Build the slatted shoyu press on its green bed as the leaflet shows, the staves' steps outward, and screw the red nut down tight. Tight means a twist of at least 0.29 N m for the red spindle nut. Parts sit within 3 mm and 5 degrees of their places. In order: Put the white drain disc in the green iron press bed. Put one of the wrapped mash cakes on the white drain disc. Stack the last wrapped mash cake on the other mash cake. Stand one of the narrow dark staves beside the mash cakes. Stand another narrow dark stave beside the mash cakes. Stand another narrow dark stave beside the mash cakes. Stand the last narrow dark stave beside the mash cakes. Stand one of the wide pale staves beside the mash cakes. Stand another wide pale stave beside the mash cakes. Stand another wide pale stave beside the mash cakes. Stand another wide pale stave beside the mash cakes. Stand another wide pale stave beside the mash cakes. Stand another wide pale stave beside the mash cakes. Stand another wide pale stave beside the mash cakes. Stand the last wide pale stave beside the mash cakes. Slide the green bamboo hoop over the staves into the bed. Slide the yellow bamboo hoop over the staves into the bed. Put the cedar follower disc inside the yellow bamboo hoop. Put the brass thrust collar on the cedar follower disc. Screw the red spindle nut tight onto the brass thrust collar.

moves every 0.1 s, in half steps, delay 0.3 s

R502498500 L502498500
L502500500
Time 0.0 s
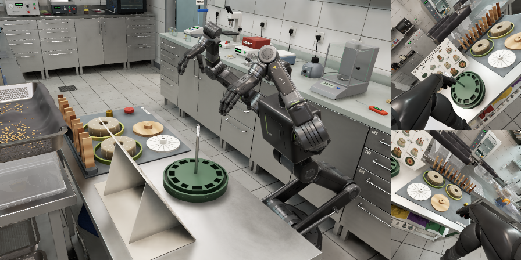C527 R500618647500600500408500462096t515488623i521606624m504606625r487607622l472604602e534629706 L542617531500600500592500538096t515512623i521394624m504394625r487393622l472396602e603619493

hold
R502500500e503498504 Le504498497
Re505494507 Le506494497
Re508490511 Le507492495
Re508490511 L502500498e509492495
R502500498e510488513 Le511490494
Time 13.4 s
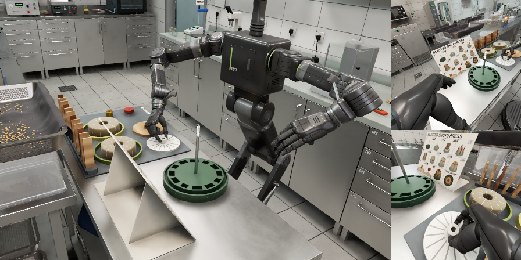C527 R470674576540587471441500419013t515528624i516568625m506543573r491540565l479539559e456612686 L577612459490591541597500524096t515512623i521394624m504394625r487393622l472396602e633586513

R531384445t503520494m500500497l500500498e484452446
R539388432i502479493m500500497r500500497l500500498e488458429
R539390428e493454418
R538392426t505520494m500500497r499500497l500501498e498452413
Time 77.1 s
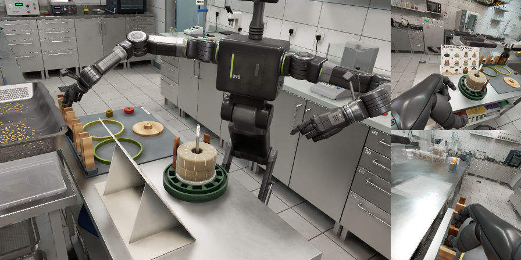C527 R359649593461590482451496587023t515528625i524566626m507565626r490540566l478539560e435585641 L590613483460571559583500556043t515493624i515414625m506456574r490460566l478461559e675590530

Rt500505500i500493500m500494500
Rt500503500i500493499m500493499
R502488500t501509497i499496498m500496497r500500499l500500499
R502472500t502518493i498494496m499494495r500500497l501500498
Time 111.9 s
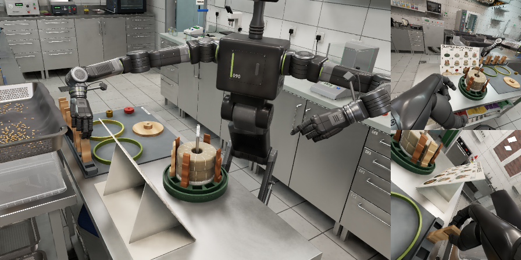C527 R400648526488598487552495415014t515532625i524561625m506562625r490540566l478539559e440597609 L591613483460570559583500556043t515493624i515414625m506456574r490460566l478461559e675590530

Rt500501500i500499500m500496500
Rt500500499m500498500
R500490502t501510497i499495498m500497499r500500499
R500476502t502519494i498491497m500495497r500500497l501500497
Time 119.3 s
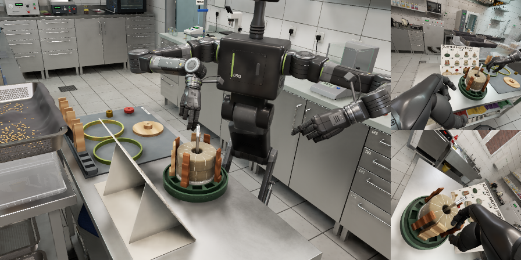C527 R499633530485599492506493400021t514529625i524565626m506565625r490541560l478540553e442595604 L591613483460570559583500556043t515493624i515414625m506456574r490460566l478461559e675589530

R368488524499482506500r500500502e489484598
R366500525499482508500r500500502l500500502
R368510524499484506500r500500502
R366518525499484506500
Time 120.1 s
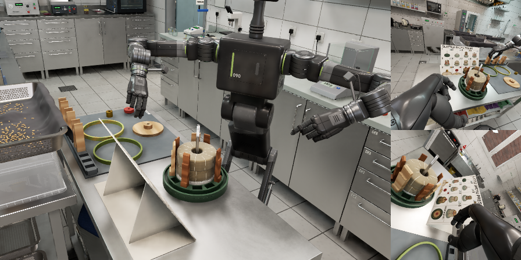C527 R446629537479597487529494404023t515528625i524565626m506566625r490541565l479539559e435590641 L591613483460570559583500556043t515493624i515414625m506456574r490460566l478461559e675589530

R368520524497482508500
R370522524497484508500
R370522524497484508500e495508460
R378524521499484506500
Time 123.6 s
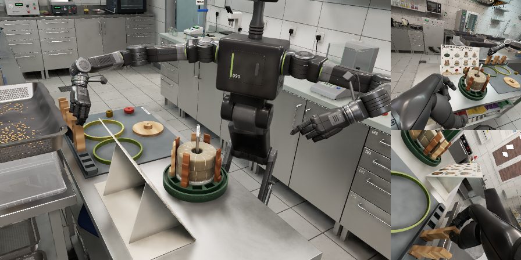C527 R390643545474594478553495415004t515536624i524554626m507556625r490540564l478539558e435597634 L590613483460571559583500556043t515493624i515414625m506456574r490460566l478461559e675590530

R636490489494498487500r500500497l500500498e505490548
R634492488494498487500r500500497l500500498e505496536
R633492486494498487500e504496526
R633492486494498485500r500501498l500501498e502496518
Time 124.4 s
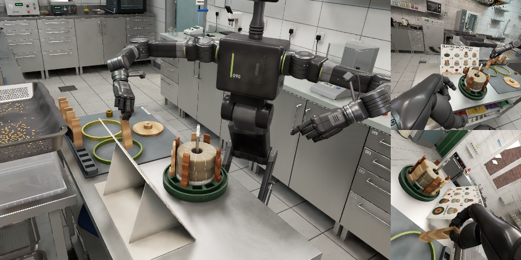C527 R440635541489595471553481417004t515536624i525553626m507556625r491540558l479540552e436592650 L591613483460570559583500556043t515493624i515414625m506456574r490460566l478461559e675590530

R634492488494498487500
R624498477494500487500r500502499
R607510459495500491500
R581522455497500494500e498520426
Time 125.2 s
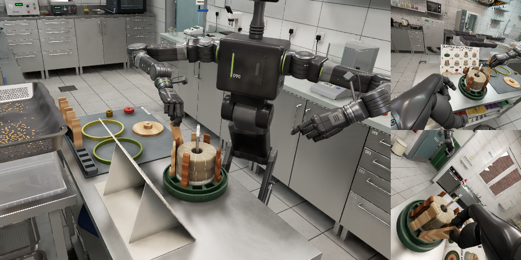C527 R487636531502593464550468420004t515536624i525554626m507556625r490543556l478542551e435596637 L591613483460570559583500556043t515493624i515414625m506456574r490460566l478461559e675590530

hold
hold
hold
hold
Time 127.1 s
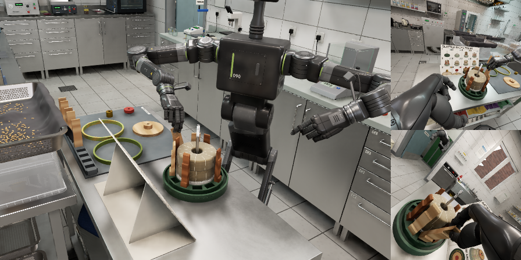C527 R487641530503593463541465416004t516537624i525554626m506556625r490543556l478542551e435600636 L591613483460570559583500556043t515493624i515414625m506456574r490460566l478461559e675590530

R527498488509500521500
R534498485511500525500
R534498483511500525500
R530500486511500523500
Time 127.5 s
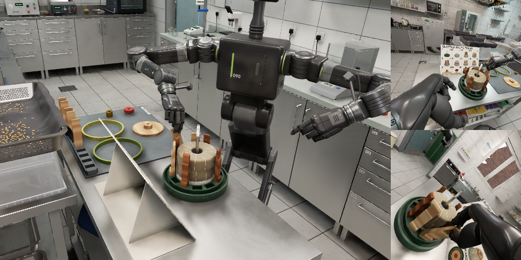C527 R488641530497594467543472414004t516537624i525554626m506556625r490543556l478542551e436600633 L591613483460571559583500556043t515493624i515414625m506456574r490460566l478461559e675590530

R527504488509500521500
R521508493506500515500
R516510496503500510500
R508512501
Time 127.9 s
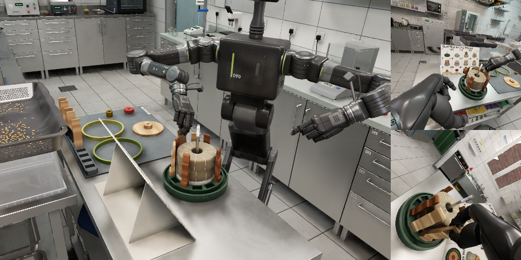C527 R494641526481595474547486413004t516537624i525554626m506556625r490543556l478542551e438601619 L591613483460570559583500556043t515493624i515414625m506456574r490460566l478461559e675590530

R502514502
R500512502
R500510502
Rt503522491i496488495
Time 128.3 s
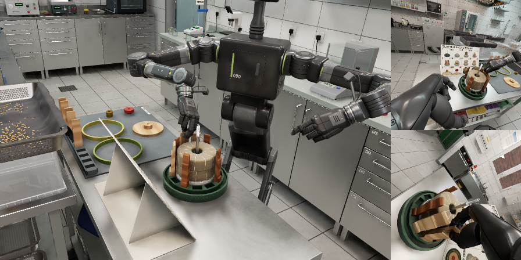C527 R497643525475594477547491412004t516537624i525554626m506556625r490543556l478542551e440601613 L591613483460570559583500556043t515493624i515414625m506456574r490460566l478461559e675590530

hold
hold
hold
R498500502t502511497i498494498m500495498
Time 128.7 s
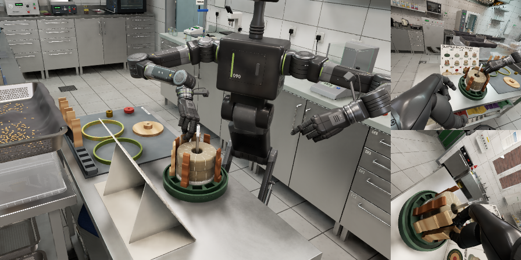C527 R497645525476594476548490413004t515537624i524554626m506556625r490543556l478542551e440603612 L591613483460570559583500556043t515493624i515414625m506456574r490460566l478461559e675590530

R498498502t501500500i501500500m500499500
Rt500499500i500501500m500501500
R498494502t500499500i500502500m500502500
R498482502t500499500i500502500m500502500
R494466501500504500500t500498500i500503500m500503500
R469446492502520498500t500493500i500509500m500507500r500498503l500499501
R441434484503538494500t500494500m500506500r500497504l501498505e497460492
R418436479503554492500r500498506l500499504
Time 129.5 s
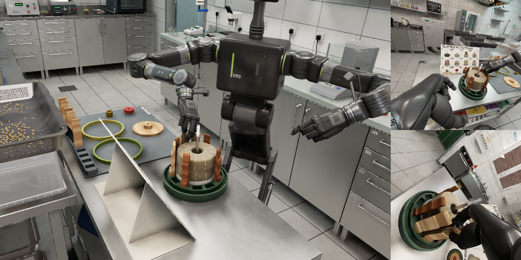C527 R497644525476594477547490412009t515534625i525557626m506559626r490543556l478542551e440602612 L591613483460570559583500556043t515493624i515414625m506456574r490460566l478461559e675590530

R407448483503564490500t500499500i499501500l500499503
R404458489501568490500l500500502
R402466495501566490500r500500502
R406476503499566490500r500500502l501500502
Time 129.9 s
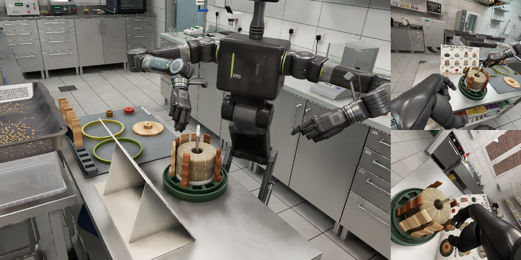C527 R487633522474595484526491404022t515528625i525565626m506565626r490540560l478540555e439596611 L591613483460570559583500556043t515493624i515414625m506456574r490460566l478461559e675590530

R409484511499566490500r500500502
R410494520497568490500r500500502l500500502
R411500528495568493500e496494513
R412508534495568493500r500500501
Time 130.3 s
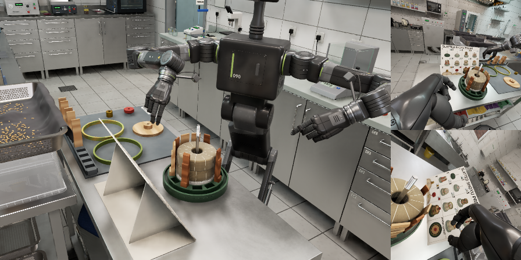C527 R468626521478597496479491403022t515528625i524565626m506565626r490540564l478540557e439593611 L591613483460570559583500556043t515493624i515414625m506456574r490460566l478461559e675590530

R414510538493566493500l501499501
R417514540493566493500
R417514540491566493500
R417512540491566495500
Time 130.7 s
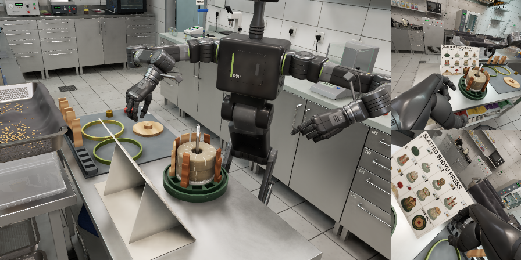C527 R450626525484599503436492423022t515528625i524565626m506565626r490540566l478540559e438593613 L591613483460570559583500556043t515493624i515414625m506456574r490460566l478461559e675590530

R415514542491566495500
R417512540490566497500e499502506
R417514542490568499500
R419512541490566501500
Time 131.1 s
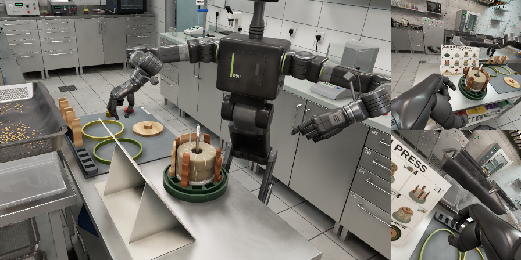C527 R433629532491600503408493461022t515528625i524565626m506565626r490540566l479539560e437595616 L591613483460570559583500556043t515493624i515414625m506456574r490460566l478461559e675590530

R419514541490566501500
R419514539488566502500
R419512539488566504500
R421512539491566505500
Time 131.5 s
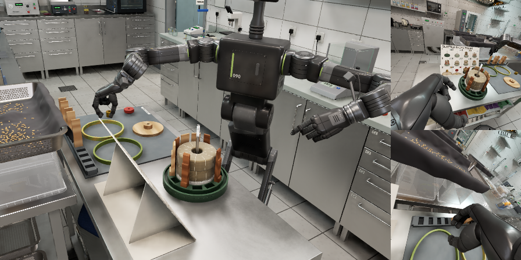C527 R416632540493600499400493507022t515528625i524565626m506565626r490540566l479539560e437596617 L591613483460570559583500556043t515493624i515414625m506456574r490460566l478461559e675590530

R421514539491566505500e508496471
R421514539491566507500
R422514537491564509500
R442532530495550507500
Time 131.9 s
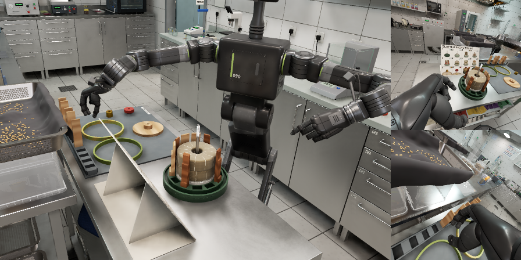C527 R399635547490599495414494551022t515528625i524565626m506565626r490540566l479539560e439598614 L591613483460570559583500556043t515493624i515414625m506456574r490460566l478461559e675590530

R463548521497532505500
R483552510499514504500
R495540505
R500524502
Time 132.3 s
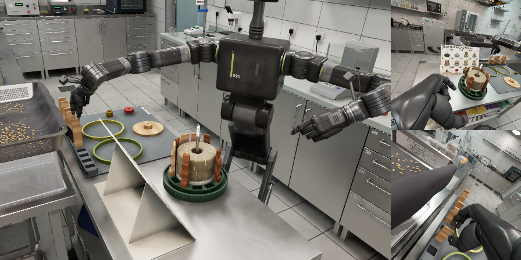C527 R384640553484599495444495583022t515528625i524565626m506565626r490540566l479539560e442598605 L591613483460571559583500556043t515493624i515414625m506456574r490460566l478461559e675590530

hold
hold
hold
hold
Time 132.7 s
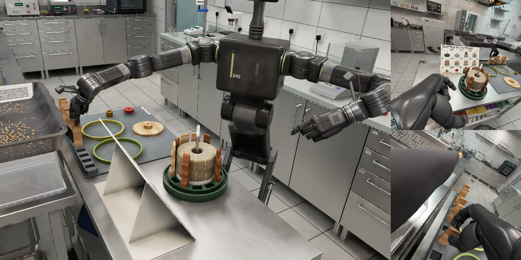C527 R382649555482598496450495586022t515528625i524565626m506565626r490540566l479539560e443601603 L591613483460571559583500556043t515493624i515414625m506456574r490460566l478461559e675590530

hold
R502498502
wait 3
Rt500506500i500493500m500494500
hold
Rt500506500i500492500m500494500
Rt500505499i500492499m500494499
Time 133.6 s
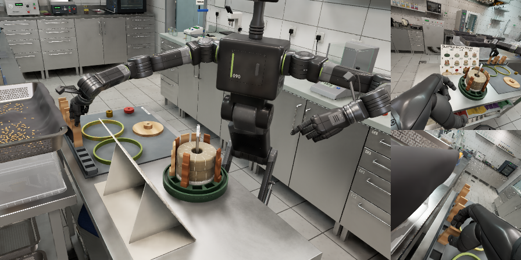C527 R382649554482598495449495586022t515528625i524565626m506565626r490540566l479539560e443601603 L591613483460570559583500556043t515493624i515414625m506456574r490460566l478461559e675590530

Rt500505500i500492499m500494500
Rt500501500i500497499m500495500
R500488502t500505498i499496498m500499499
R500474502t501515495i498494497m500496497r500500498l500500498
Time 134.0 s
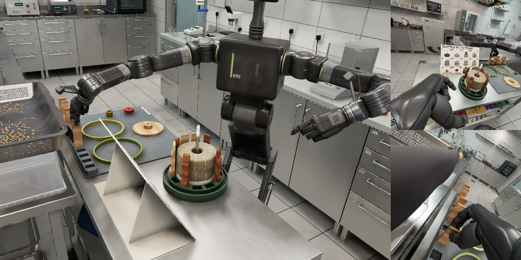C527 R382649554482598495449495586008t515535625i524556626m506558626r490540566l479539560e443601603 L591613483460570559583500556043t515493624i515414625m506456574r490460566l478461559e675590530

R513454494500496498500t502522491i497490496m500493495r500500497
R536436481497486496500t503522491i497489496m499491495r500500497l501500497
R564440463497472494500i497488496r500500497
R590464447497462492500t503520492i497487495r500500497l501501497e492492517
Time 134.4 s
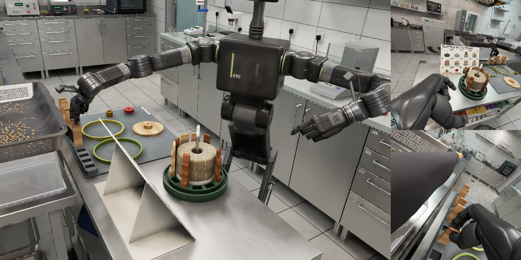C527 R382647554482598495449495586005t515535624i524554626m506556625r490540566l479539559e443601603 L591613483460570559583500556043t515493624i515414625m506456574r490460566l478461559e675590530

R608484435499454492500r500500497
R612492432499452490500r500500497l500500498
R612494430498450488500r500501497l500500498
R612494430498450488500
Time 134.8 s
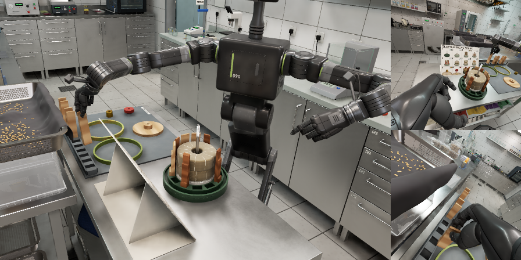C527 R394637547487599491435498576004t515537624i523554626m505556625r490540562l480539556e441598607 L591613483460570559583500556043t515493624i515414625m506456574r490460566l478461559e675590530

R612492430501452490500e514500470
R613492430501452490500r499501498l500501498e517492461
R613490428503452490500e520480455
R612492430503452490500e523480450
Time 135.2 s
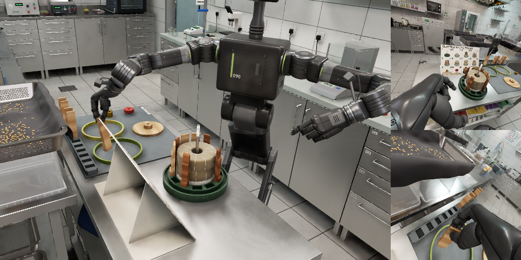C527 R417635533497599488413503550004t515536624i523554626m505556625r491541558l479540553e442600605 L591613483460570559583500556043t515493624i515414625m506456574r490460566l478461559e675590530

R611490428503452490500r500502499l500501499e529488448
R609490426503450490500e536492440
R604492421505450491500e546492435
R599492414505448491500e555488428
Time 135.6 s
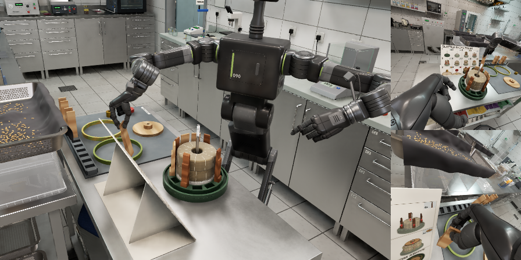C527 R440634519507599491402509519004t515536624i523554626m505556625r490541556l479541551e446597596 L591613483460570559583500556043t515493624i515414625m506456574r490460566l478461559e675589530

R590494405507446491500e566482422
R581496396507444491500
R576500407507450493500
R578512439505460495500
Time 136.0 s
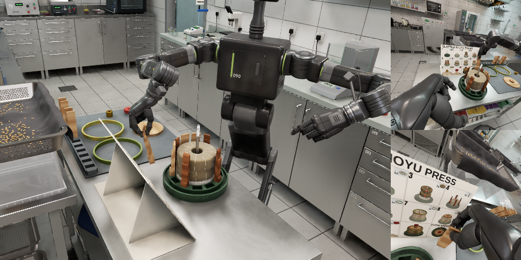C527 R463633503515599498402515484004t515536624i523554626m505556625r490543556l478541551e456595583 L591613483460570559583500556043t515493624i515414625m506456574r490460566l478461559e675589530

R567522473502474498500
R542530498500488498500
R517526510
hold
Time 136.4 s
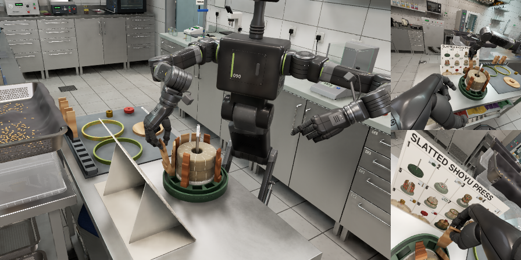C527 R480634486519598511414522453004t515536624i523554626m505556625r490543556l478541551e471592569 L591613483460570559583500556043t515493624i515414625m506456574r490460566l478461559e675589530

R499502504498500500500
hold
hold
hold
